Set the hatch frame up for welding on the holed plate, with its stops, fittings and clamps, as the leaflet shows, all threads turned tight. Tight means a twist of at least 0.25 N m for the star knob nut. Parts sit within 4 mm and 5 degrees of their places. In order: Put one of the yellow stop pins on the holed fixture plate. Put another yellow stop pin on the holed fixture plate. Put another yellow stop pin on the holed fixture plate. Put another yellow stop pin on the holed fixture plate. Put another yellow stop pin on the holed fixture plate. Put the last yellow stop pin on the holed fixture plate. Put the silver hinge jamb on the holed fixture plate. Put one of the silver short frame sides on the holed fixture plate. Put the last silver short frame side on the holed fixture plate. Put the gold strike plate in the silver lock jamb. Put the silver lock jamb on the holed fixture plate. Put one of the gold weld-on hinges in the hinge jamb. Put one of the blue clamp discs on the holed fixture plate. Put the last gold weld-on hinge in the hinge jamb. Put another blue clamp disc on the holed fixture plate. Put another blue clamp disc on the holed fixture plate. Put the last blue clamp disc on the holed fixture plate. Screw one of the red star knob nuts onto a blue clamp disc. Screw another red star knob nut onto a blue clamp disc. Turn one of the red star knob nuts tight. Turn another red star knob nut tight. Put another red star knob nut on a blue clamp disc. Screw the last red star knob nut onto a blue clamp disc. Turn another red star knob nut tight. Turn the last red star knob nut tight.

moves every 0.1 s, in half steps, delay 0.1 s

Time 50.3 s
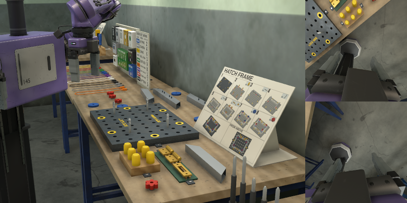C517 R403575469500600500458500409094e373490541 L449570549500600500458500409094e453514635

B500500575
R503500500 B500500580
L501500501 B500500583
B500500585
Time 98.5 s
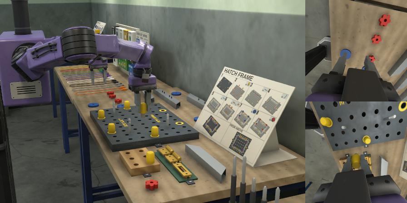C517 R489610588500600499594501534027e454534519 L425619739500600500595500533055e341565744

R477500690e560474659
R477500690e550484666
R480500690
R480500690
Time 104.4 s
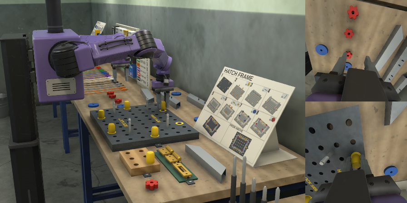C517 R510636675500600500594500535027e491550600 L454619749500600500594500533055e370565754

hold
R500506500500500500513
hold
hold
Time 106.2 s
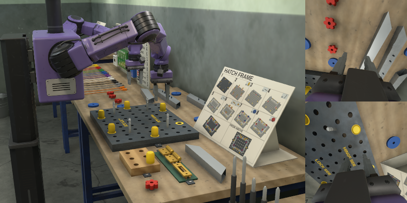C517 R509620652501600501600499510040e493532579 L476623749499600500594501533055e394542754

R481500321499556501500e473458350 L616518493
R481500321499558501500e462466347 L615518495
R481502321499558501500e452476345 L613518493
R480502319499558501500e440488343 L612518494
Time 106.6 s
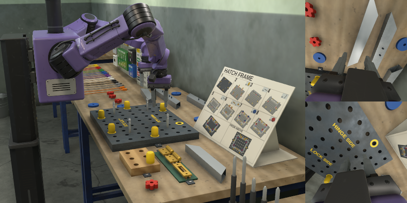C517 R506620622501600501597499477040e488524550 L495626748499600500594501533055e417541748

R481502321500556503500e428502340 L608518493
R481502321499556501500e414518340 L596518495
R481502324499556501500e401536341 L582516495
R481502338499552501500e397552353 L562516497
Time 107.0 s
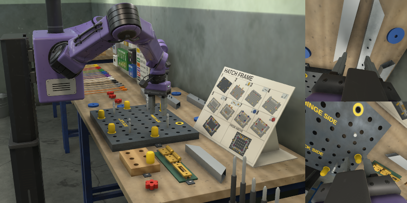C517 R504620594501600501586499449040e476525525 L510629747499600500594501533055e432545740

R482502354499548501500e394580361 L545516499
R481502376498540504500e399636370 L530516500
R481504409498530504500e415708396 L518512499
R488506440498520504500e432758429 L510510499
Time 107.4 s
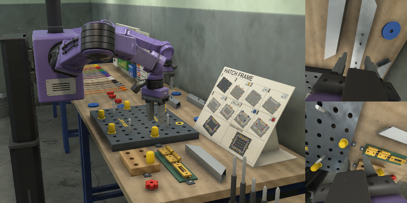C517 R502619575501600501573500432040e463535508 L516631747499600500594501533055e437548737

R495506459499512501500e449726468
R499504463497510500500 L501506501
R497504462496510498500 L500506503
R497502462496512498500 L500506503
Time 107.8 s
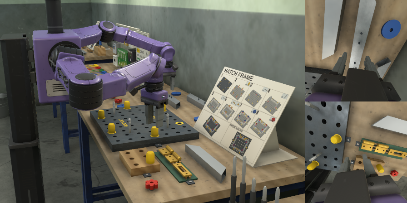C517 R501620569500600501568501427040e454569500 L517632747500600500594500533055e438550736

R496502463497512500500
R497502465497512500500 L501504499
R497502465499510501500 L501504499
R497500467500510500500 L500506500
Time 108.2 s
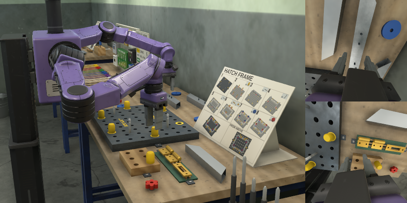C517 R500620563500600500564500423040e448578499 L517633747500600500594500533055e439550736

R496500457500512500500
R493500422500524500500 L500508500
R489500382500538500500 L500508500
R487502359499544501500 L500508500
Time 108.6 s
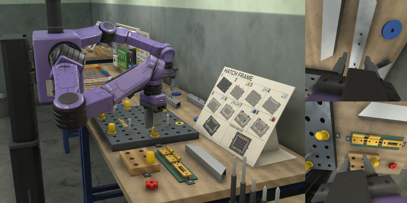C517 R500620554500600501555501417040e438586500 L517634747500600500594500533055e439551736

R486508361497544500500
R489526388497536500500
R492544420497526500500
R496554455e461528517
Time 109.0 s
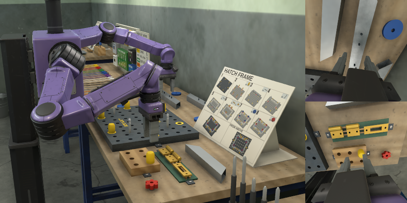C517 R498622536501600501539501408040e427591501 L517635747500600500594500533055e439551736

R498550477e476512509
R497536491499502501500e487502504
hold
hold
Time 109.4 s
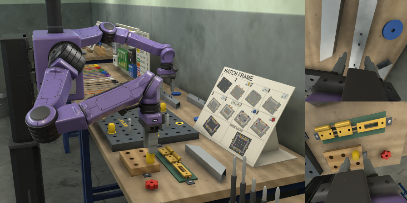C517 R498629532500600500534500406040e422594503 L517635747500600500594500533055e439551736

hold
hold
R501508501
R501518501
R501532501
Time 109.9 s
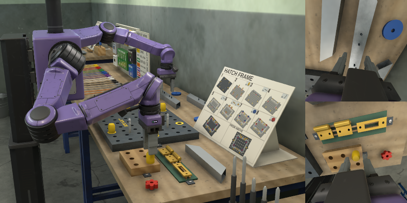C517 R498630532500600500534500406040e421594503 L517635747500600500594500533055e439551736

R499542501
R499544501e488512508
R499538501e491502503
hold
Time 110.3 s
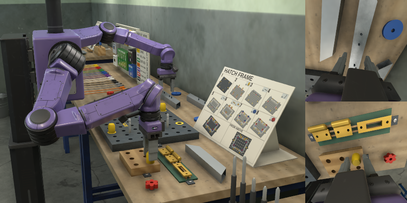C517 R498636533500600500534500406040e420597504 L517635747500600500594500533055e439551736

R500512500
hold
hold
hold
R500500500500500500478
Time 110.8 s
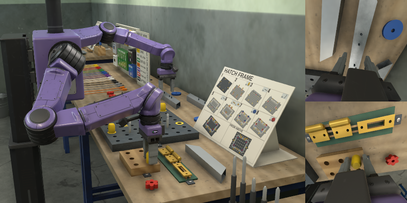C517 R498638533500600500534500406040e420596504 L517635747500600500594500533055e439551736

hold
hold
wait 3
R500484500
R500466500
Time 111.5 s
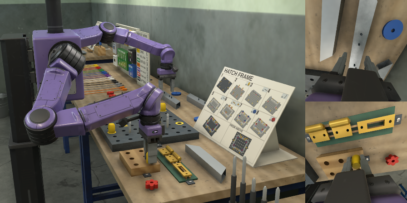C517 R498638533500600500534500406027e420596504 L517635747500600500594500533055e439551736

R500432503
R503408509e527448470
R509404533e545440469
R518418560
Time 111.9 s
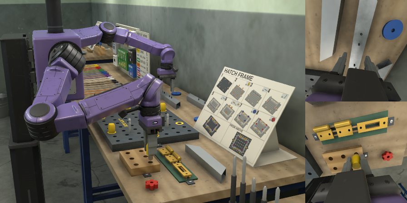C517 R498629533500600500534500406027e421592502 L517635747500600500594500533055e439551736

R530446597
R539470627
R547486650
R548494663
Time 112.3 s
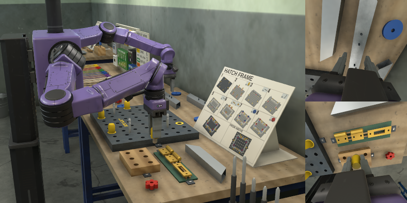C517 R502620547500600499534500406027e434581497 L517635747500600500594500533055e439551736

R550498666
R552498668
R553498669
R553498672e643364646
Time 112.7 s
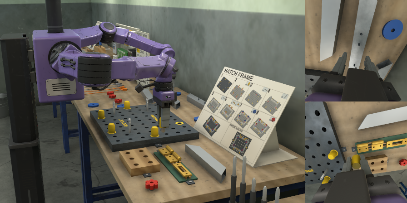C517 R510620572499600499534499406027e460554502 L517635747500600500594500533055e439551736

R553500675e626406656
R553500678e610440663
R551500679e593462665
R551500676e577480663
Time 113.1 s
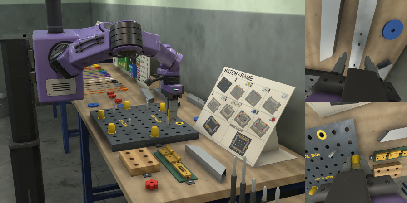C517 R518620597499600498534499406027e481536525 L517635747500600500594500533055e439551736

R546502665e561496654
R541508645e546510635
R531530610
R524550576
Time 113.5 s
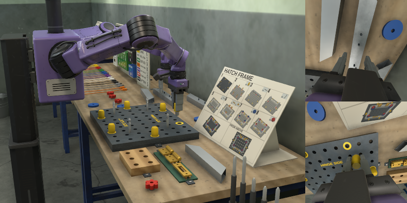C517 R525621621499600499534499406027e492533549 L517635747500600500594500533055e439551736

R515560543
R509556519
R505538506
hold
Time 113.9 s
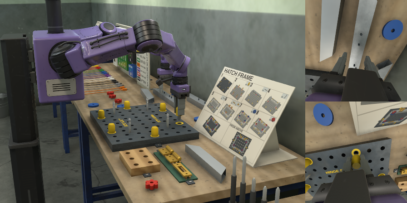C517 R527630629500600500534500406027e496539560 L517635747500600500594500533055e439551736

hold
hold
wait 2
L500504500
L500508500
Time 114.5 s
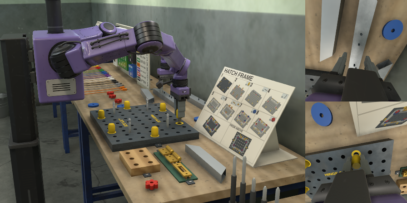C517 R528631629500600500534500406027e496539560 L517635747500600500594500533055e439551736

L500512500
L500514500
R500502500 L500516500
R500504500 L500516500
